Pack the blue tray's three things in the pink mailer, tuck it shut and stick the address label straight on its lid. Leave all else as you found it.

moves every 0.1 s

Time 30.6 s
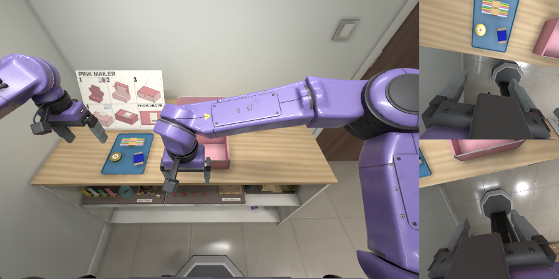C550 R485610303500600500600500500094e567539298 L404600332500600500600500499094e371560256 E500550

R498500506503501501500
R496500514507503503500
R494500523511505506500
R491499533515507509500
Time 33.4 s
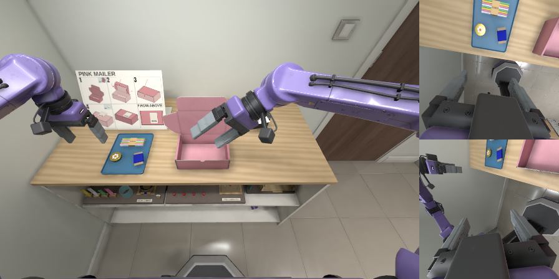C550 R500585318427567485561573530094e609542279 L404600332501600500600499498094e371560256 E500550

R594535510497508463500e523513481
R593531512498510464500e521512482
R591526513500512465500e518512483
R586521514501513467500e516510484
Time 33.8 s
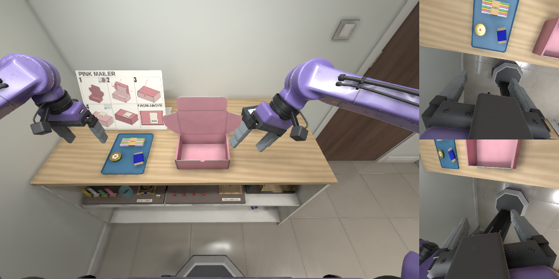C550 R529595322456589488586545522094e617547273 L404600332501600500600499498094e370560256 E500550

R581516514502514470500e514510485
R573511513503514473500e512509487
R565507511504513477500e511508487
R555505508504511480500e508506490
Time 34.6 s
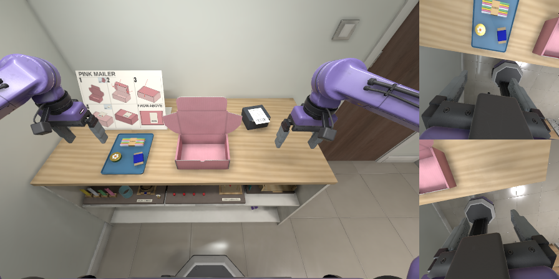C550 R565600328498600499600502499094e623552266 L404600332500600500600500498094e370560256 E500550

hold
hold
hold
hold
R500502500 L500501500
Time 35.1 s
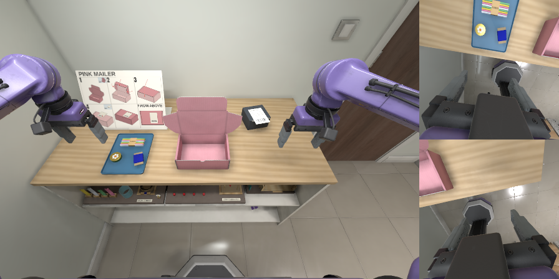C550 R567600328500600500600500498094e623552266 L404600332500600500600500498094e371560256 E500550

R500507500e500508500 L500507500e500508501
R500516500e500517500 L500516500e500517501
R500526500e500525500 L500526500e500526500
R500532500e500530500 L500532500e500530500
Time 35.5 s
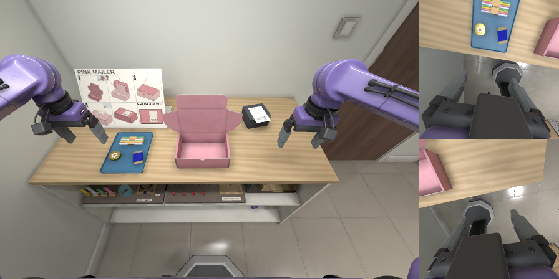C550 R567601328500600500600500498094e623552266 L404601332500600500600500498094e370560256 E500550

R500534500e500531500 L500533500e500531500
R500530500e500531500 L500530500e500530500
R500522499e500525500 L500521500e500525501
hold
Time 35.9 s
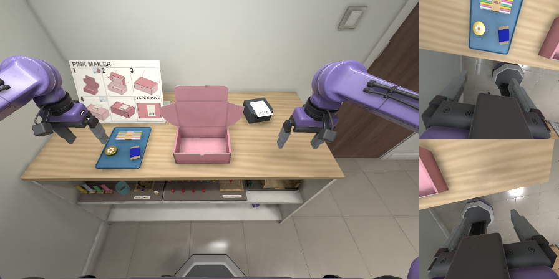C550 R567601328500600500600500498094e623552266 L404601332500600500600500498094e371560256 E500550

hold
R500501500
hold
hold
L502507505500508501500
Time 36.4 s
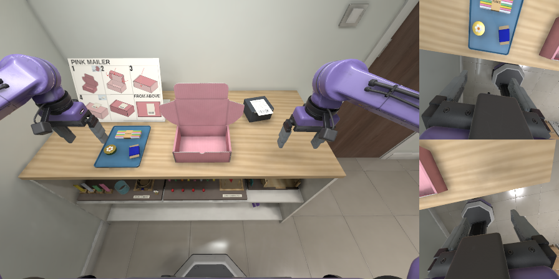C550 R567601328500600500600500498094e623552266 L404600332500600500600500498094e371560256 E500550

L505513510500516501500
L507518515500522500500
L508520516500524500500
L508520517500525500500
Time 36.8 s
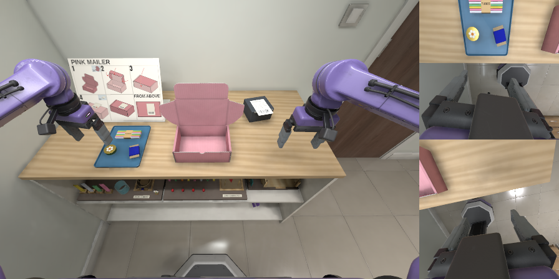C550 R567601328500600500600500498094e623552266 L406605336500600500598500479094e372560260 E500550

L509520517500525500500
L509520517500525500500
L509520517500525500500
L508520517501525500500
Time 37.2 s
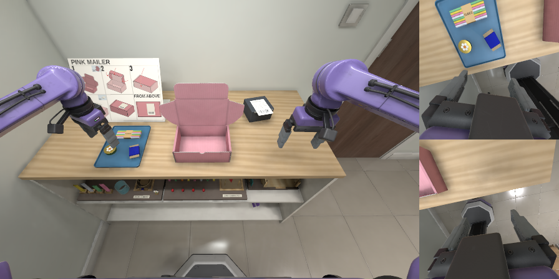C550 R567601328500600500600500498094e623552266 L408612341500600499588500453094e374561265 E500550

L508520517501525500500
L508520516501525500500e508509516
L509520516500525500500e509511517
L509520517500525500500
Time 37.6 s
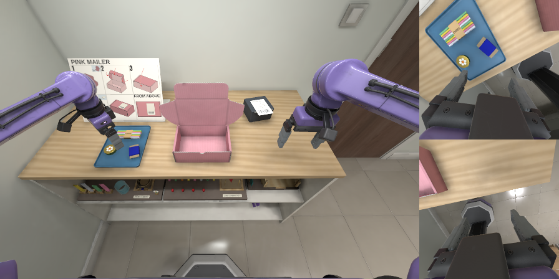C550 R567600328500600500600500498094e623552266 L411618347500600499572500430094e377563270 E500550

L508520517500525500500
L508520517501525500500
L508520517501524500500
L508520517501524500500
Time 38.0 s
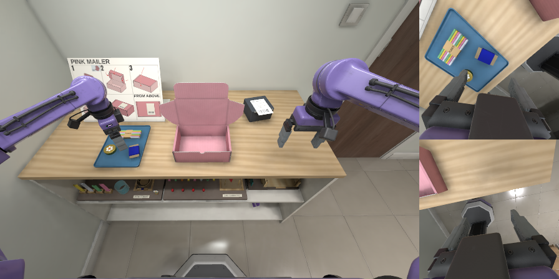C550 R567600328500600500600500498094e623552266 L414624352500600499550500413094e380565275 E500550

L508519516500523500500
L506514511500517500500
hold
L501502502501504500500
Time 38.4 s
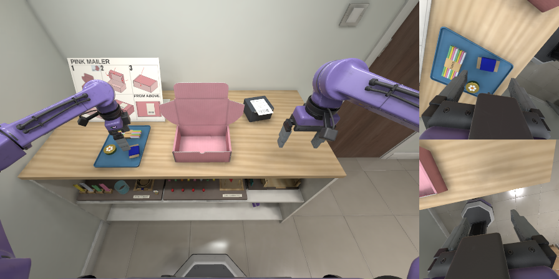C550 R567600328500600500600500498094e623552266 L416629356500600499531499405094e383567279 E500550

hold
hold
hold
L500517500
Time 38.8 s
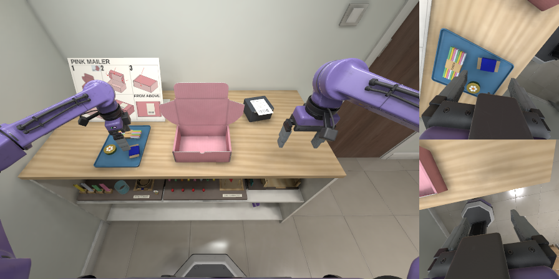C550 R567600328500600500600500498094e623552266 L416629356500600500530500405094e383568279 E500550

L499533500
Re500500500 L499545500e502518503
L499546500e503519504
L500542500e503518503
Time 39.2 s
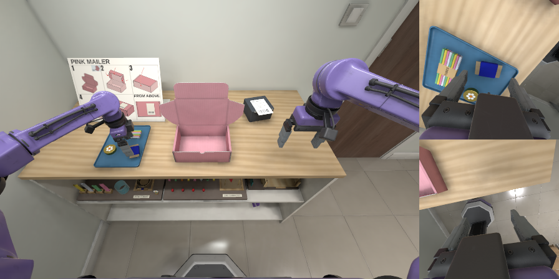C550 R567600328500600500600500498094e623552266 L416640356500600499530500405094e384572280 E500550

L500537500e503514503
L500525500e503510503
L500514499
hold
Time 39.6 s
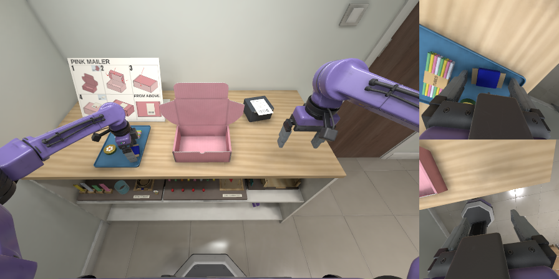C550 R567600328500600500600500498094e623552266 L415650356500600500530500405094e385576281 E500550

L500502499500501500460
L500500500500501500460
L500500500500500500460
L500500500500500500490
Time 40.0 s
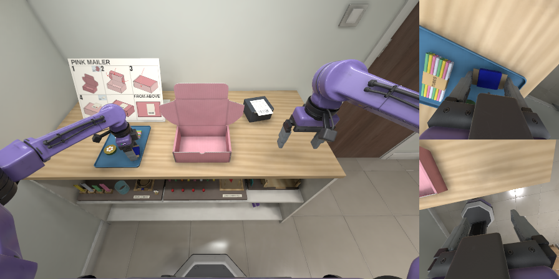C550 R567601328500600500600500498094e623552266 L415651356500600500529500404071e384576281 E500550

L500500500500500500490
L500500500500500500490
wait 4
L500478500
L501457500
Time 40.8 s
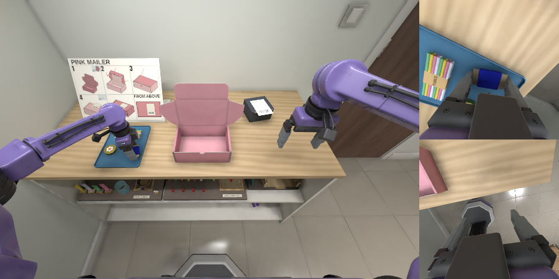C550 R567601328500600500600500498094e623552266 L416648356500600500529500404071e384576281 E500550

L507442501500501500500e497481497
L516444501500503500500
L533457503500508500500
L549471505499513501500
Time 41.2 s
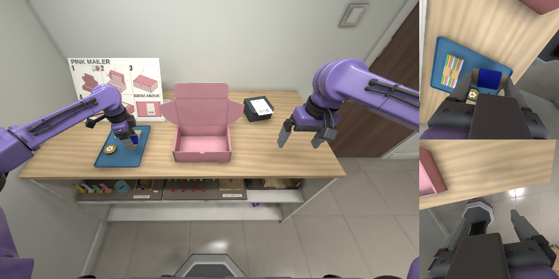C550 R567600328500600500600500498094e623552266 L421631357500600500525500403071e384569281 E500550

L561482506499516501500
L567488506499517500500e531494527
L569491506500516500500e534497527
L570494507500514499500e537501527
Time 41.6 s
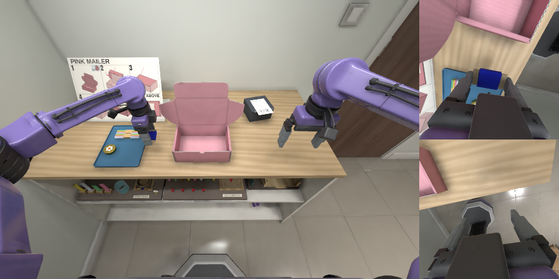C550 R567600328500600500600500498094e623552266 L442627359499600499507499400071e393566289 E500550

L570497507501510499500e542499528
L570501508e545499526
L570504508e549501525
L567504508e550502522
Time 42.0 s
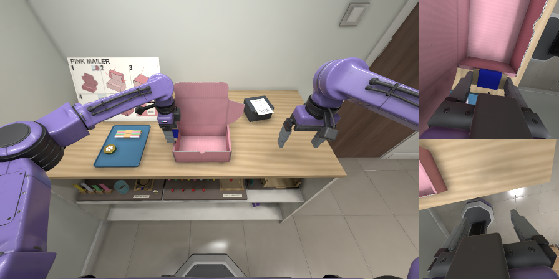C550 R567600328500600500600500498094e623552266 L464627362499600500501500400071e407566298 E500550

L549503505500500500500e538503515
hold
hold
L501500500
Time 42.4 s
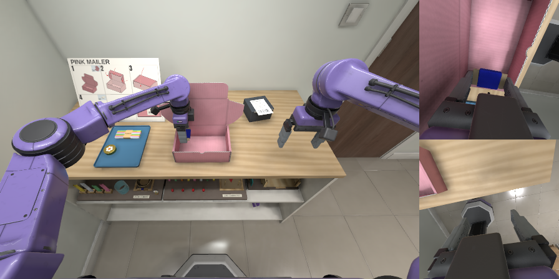C550 R567600328500600500600500498094e623552266 L474628363499600500501500400071e417567302 E500550

hold
hold
L500519500
L500538500
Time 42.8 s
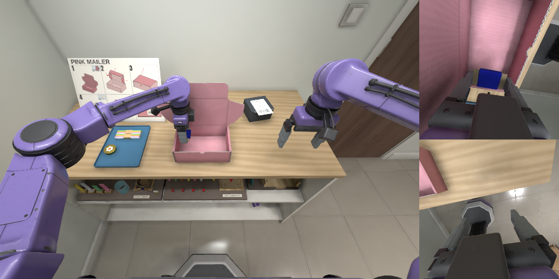C550 R567600328500600500600500498094e623552266 L474630363499600499501499400071e417568302 E500550

L499552500
L499553500e504526501
L499546500e503524500
L500537500e504521500
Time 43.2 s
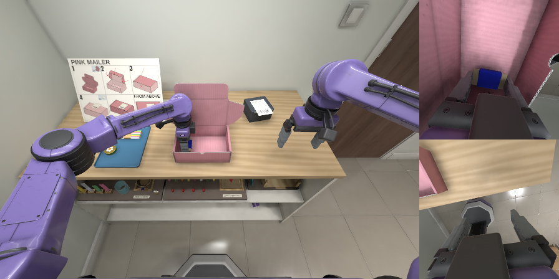C550 R567601328500600500600500498094e623552266 L474647363499600499501499400071e418575302 E500550

L500523500
L500512500501500500511
hold
hold
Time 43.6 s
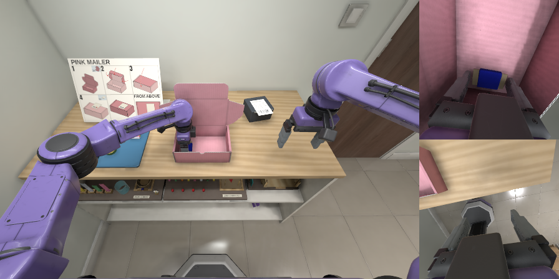C550 R567601328500600500600500498094e623552266 L474651363499600500501500400082e419579302 E500550

hold
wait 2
L500478500
L500455500
L499436500e492471499
